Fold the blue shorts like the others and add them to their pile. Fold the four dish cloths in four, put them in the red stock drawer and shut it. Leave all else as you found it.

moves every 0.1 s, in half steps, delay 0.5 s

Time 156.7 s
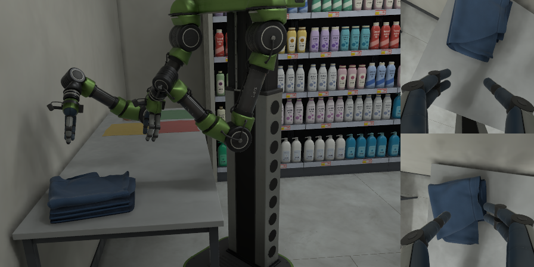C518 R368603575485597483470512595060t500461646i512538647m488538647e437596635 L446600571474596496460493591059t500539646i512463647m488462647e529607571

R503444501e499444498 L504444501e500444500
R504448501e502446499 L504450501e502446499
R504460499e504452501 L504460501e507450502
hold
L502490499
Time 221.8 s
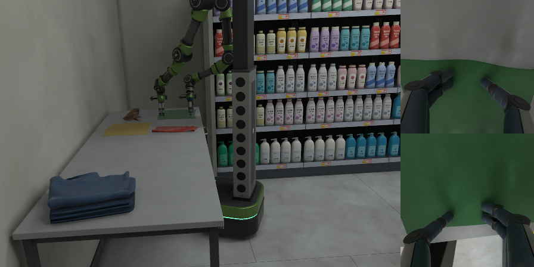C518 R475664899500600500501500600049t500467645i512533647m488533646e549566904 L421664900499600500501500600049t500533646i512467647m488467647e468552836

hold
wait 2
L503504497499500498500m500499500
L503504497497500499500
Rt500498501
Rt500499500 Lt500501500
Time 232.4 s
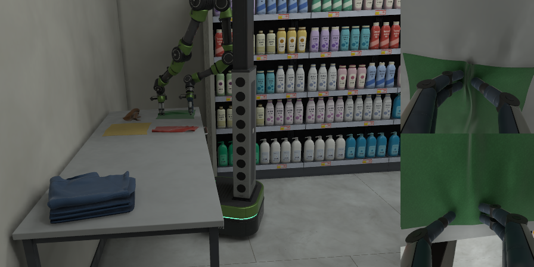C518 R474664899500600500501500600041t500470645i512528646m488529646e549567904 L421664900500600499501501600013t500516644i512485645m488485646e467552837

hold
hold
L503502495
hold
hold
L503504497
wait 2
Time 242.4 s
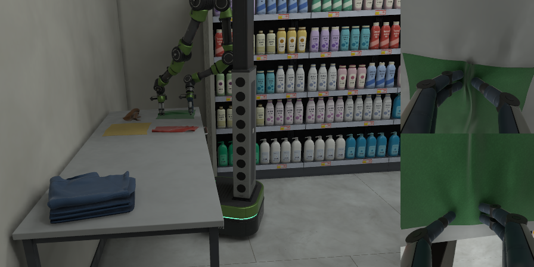C518 R474664899500600500501500600041t500470645i512529647m488529647e549567904 L421664900500600499501501600014t500516644i512485645m488485646e467551837

Ri500501500 L503504497
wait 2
R502502499
R502504499m500502500
hold
L503502495
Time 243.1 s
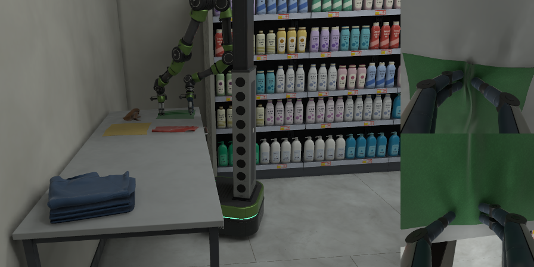C518 R475664899500600501501499600041t500470645i512529647m488529647e549567904 L421664900500600499501501600014t500516644i512485645m488485646e467552837

Rt500499501
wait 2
L503504497
hold
Rm500501501
Rt500499500
hold
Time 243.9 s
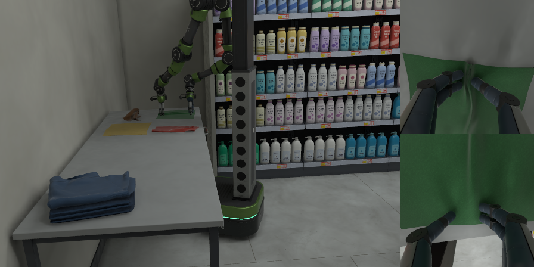C518 R474664899500600500501500600042t500470646i512529647m488529646e549567904 L421664900500600499501501600014t500516644i512485645m488485646e467552837

Ri500501500
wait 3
Lt500499500i500500501m500501500
Lt500498500i500501500m500502500
L503502497
Rm500500501 Lt500499500m500501500
hold
Lt500501501i500500501m500499501
L503504495
Rm500501500 Lt500502501i500499501
Ri500499500
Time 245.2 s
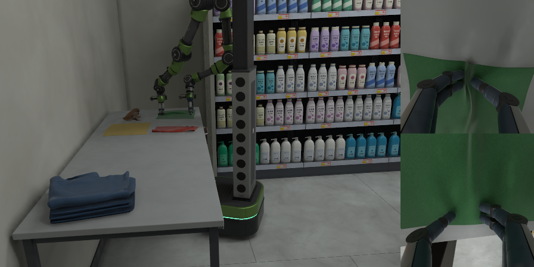C518 R474664899500600500501500600042t500470646i512529647m488529647e549567904 L421664900500600499501501600011t500515644i512486645m488486646e467552837

hold
hold
L503504497
hold
L503502497
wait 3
L505504496
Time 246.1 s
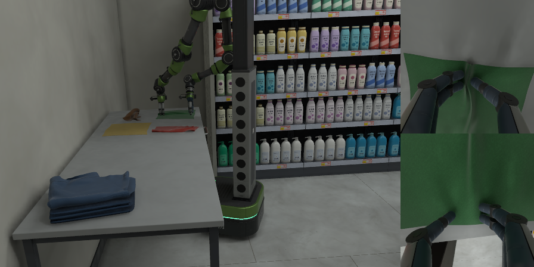C518 R474664899500600500501500600042t500470646i512529647m488529647e549567904 L421664900500600499501501600011t500515645i512486646m488486646e467552837

hold
hold
hold
hold
hold
Rm500500501
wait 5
Rm500500499
hold
hold
hold
Rm500500501
hold
hold
hold
Ri500501500
hold
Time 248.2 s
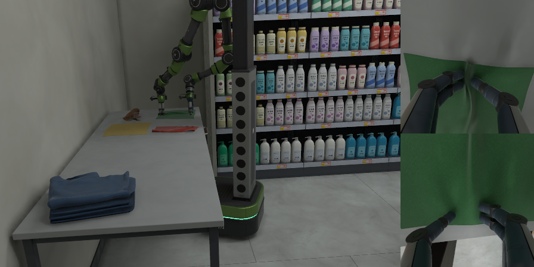C518 R474664899500600500501500600042t500470645i512529646m488529647e549567904 L421664900500600499501501600012t500515645i512486646m488486646e467552837

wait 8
Rt500500499
hold
Ri500500501
Rm500501500 Lt500499500i500501500m500501500
Rt500500501 Lt500496498i500503499m500503499
Lt500495498i500504499m500504499
hold
hold
L501502497
Lt500501501i500499501m500499501
L501504497t500502501i500498501m500498501
Lt500503501
Rm500500501 Lt500503502
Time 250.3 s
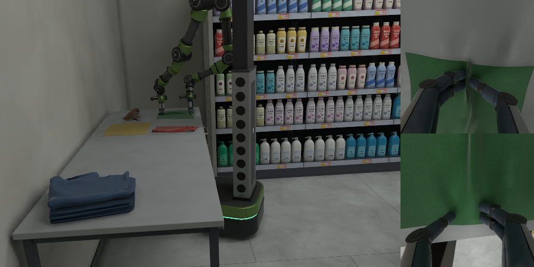C518 R474664899500600501501499600041t500470645i512529647m488529646e549567904 L421664900500600499501501600003t500510643i512490645m488490645e467552837

R502506499 Li500497502m500497502
L503502497t500503502
R502504499t500499500
Ri500501500 Li500498501m500498501
hold
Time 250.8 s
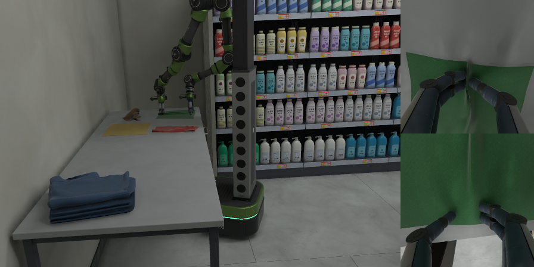C518 R475664899500600500501500600041t500470645i512529647m488529647e549567904 L421664900500600499501501600004t500511643i512490645m488490645e467551838

hold
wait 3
Rm500501500
hold
hold
Ri500501500
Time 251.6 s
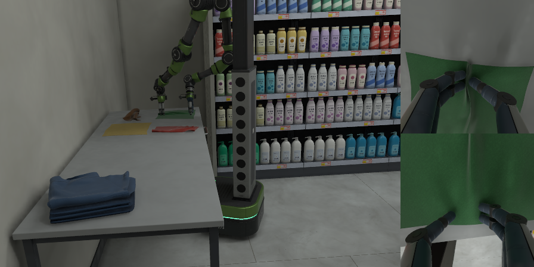C518 R475664899500600500501500600041t500470646i512529646m488529646e549567904 L421664900500600499501501600005t500512644i512489645m488489645e467552837

Rt500499501
hold
Rm500501501
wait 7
Rm500502500
L503502495
Rt500499500
L503504495
Rt500498500i500499500m500501500
hold
hold
hold
hold
hold
hold
Rm500501501 L503502497
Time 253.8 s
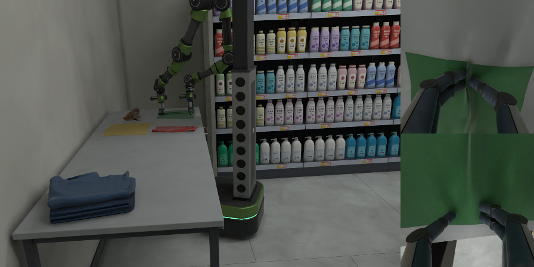C518 R474664899500600500501500600042t500470645i512529646m488529647e549567904 L421664900500600499501501600006t500512644i512489645m488489646e467552837

hold
L503504497
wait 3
Rt500499500 Lt500501500i500500501m500500501
Ri500501500 Lt500497499i500503500m500502500
Lt500495498i500504499m500504499
Ri500501501 L503502497
L503502497
Lt500500501i500500501m500500501
L503502497t500501501i500499501m500499501
L503504497
Lt500501501
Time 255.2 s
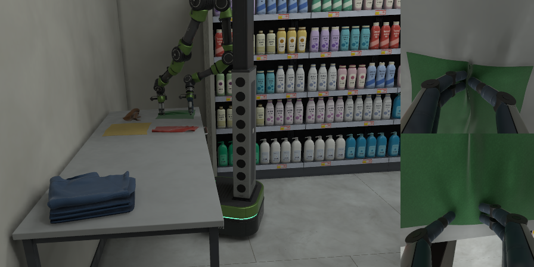C518 R474664899500600500501500600042t500470645i512529646m488529647e549567904 L421664900500600499501501600000t500509643i512492645m488492645e467552837

L503504497t500502501i500498501m500499501
Ri500501500 Lm500498501
R502506499t500500501
L503502497t500503501
R502504499
hold
